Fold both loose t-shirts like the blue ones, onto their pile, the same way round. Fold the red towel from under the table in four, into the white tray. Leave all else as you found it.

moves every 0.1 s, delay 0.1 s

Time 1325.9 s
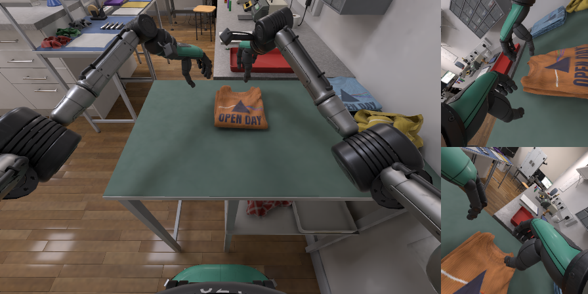C551 R523575397497598517483483597052t515514624i521581625m504581625r487581621l473582609e569561296 L485579392516598513423521440045t515483625i521423625m504423625r488423622l472420609e429554297 E500545

R498507502497500499500t500505500i500495500m500495500r500495500l500494500
R496516504492501499500
R494521506489502498500t500505500i500495500r500495500
R493523506489502498500i500499500m501500500
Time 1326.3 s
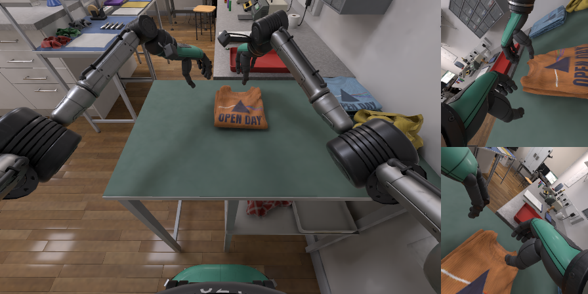C551 R522580398498600509483491598043t515518624i521576625m504576625r488576622l473577609e566559297 L485579392516598513423520440045t515483625i521423625m504423625r488423622l472420609e429554297 E500545

R495521504492501499500t501510499i499495500m500498500
R498517501t500501500i500499500m500499500
R500514500t500507499i500495500m500497500
R500515499t500496500i500501500m500499500
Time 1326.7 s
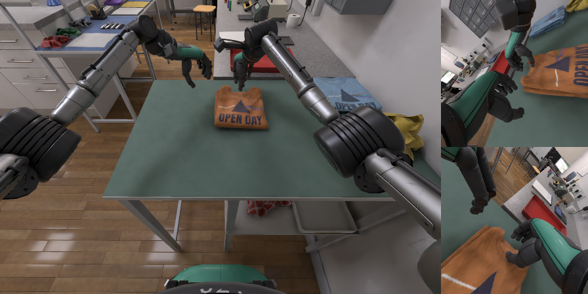C551 R520588399499600499484500599035t515523624i521573625m504575625r488575622l473577609e559555299 L485579392516598513423520440045t515483625i521423625m504423625r488423622l472420609e429554297 E500545

R500515499
R499514500t500495501
R500514500
R500514500
